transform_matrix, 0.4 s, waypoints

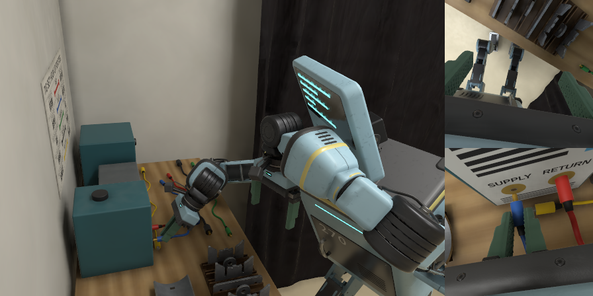R 497 -358 930, 58 -20 -79, -32 -95 1, 14. L 359 -69 1132, 0 0 -100, 0 -100 0, 110. Base. Camera 898 439 1615, -55 -73 -41, -81 58 4
right matrix: 0.754 -0.316 0.577 0.497 -0.245 -0.949 -0.199 -0.358 0.610 0.009 -0.792 0.930; gripper: 0.014
left matrix: 1.000 0.002 0.000 0.359 0.002 -1.000 -0.001 -0.069 0.000 0.001 -1.000 1.132; gripper: 0.110
base: 0.000 0.000 0.000

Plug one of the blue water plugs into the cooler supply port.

right matrix: 0.747 -0.320 0.583 0.509 -0.246 -0.947 -0.205 -0.362 0.618 0.009 -0.786 0.929; gripper: 0.000
